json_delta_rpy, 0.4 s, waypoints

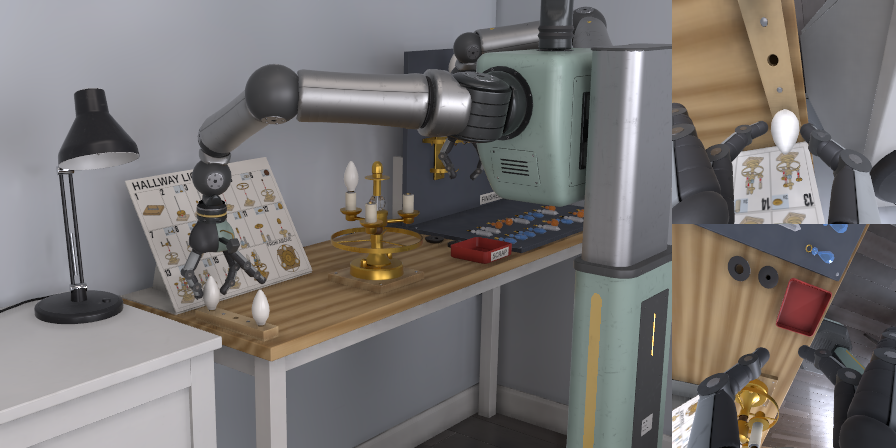R 481 -335 215, 0 -1 -100, -92 -39 1, 33, tips 0 -26 145, 23 103 129, 0 24 146, -23 100 132. L 571 420 67, 7 -2 -100, 28 96 0, 37, tips 0 28 145, 23 -102 129, 0 -26 146, -23 -102 129. Base. Camera -858 1639 630, 65 -73 -23, -75 -67 0

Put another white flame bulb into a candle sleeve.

{"right": {"rotation": {"roll": 0.1, "pitch": 0.0, "yaw": 0.0}, "thumb": {"thumb_x": 0.0, "thumb_y": 0.2, "thumb_z": 0.2}, "index": {"index_x": 0.0, "index_y": 0.0, "index_z": 0.2}, "middle": {"middle_x": 0.0, "middle_y": 0.4, "middle_z": 0.1}, "ring": {"ring_x": 0.0, "ring_y": 2.9, "ring_z": -2.8}}, "left": {"position": {"x": 0.0, "y": 0.0, "z": 0.1}, "grip": 0.11, "thumb": {"thumb_x": 0.0, "thumb_y": -6.4, "thumb_z": 0.0}, "index": {"index_x": 0.0, "index_y": 0.0, "index_z": 0.1}, "middle": {"middle_x": 0.0, "middle_y": 6.5, "middle_z": 0.0}, "ring": {"ring_x": 0.0, "ring_y": -0.2, "ring_z": 0.4}}, "base": {"forward": 0.0, "left": 0.1, "turn_left": 0.0}}
